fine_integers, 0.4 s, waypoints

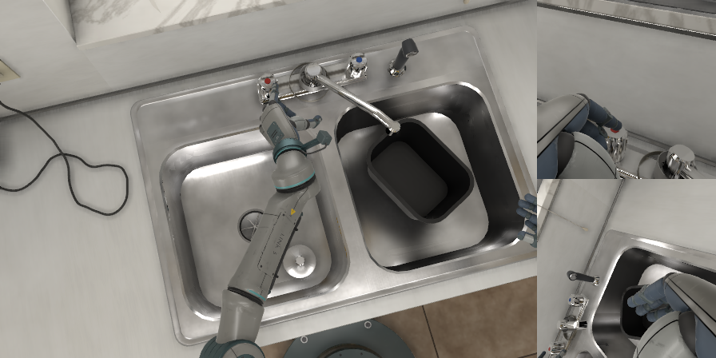R 411 -292 253, 66 73 -18, 48 -60 -64, 93, tips 15 -10 122, 21 103 119, 4 105 123, -13 105 119, -28 101 98. L 785 -3 99, 47 -60 -65, -83 -55 -9, 65, tips 16 10 122, 16 -103 119, 6 -36 86, -8 -31 78, -18 -32 69. Camera 432 170 1133, 20 -6 -98, -31 -95 0
41137,-29155,25346,-18991,-1183,-11316,9310,1483,-972,12204,2128,10339,11906,394,10507,12291,-1256,10536,11947,-2837,10149,9843,78544,-330,9942,22602,-12749,11014,6478,1568,1019,12202,1561,-10343,11852,589,-3574,8611,-842,-3117,7808,-1761,-3166,6942

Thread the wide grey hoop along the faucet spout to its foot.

41134,-29130,25366,-19006,-1179,-11326,9310,1481,-970,12205,2128,10337,11907,393,10506,12291,-1256,10535,11947,-2838,10148,9843,72891,3747,13560,22582,-12786,10925,6472,1606,1021,12205,1567,-10356,11851,587,-3581,8628,-832,-3093,7756,-1759,-3257,7120
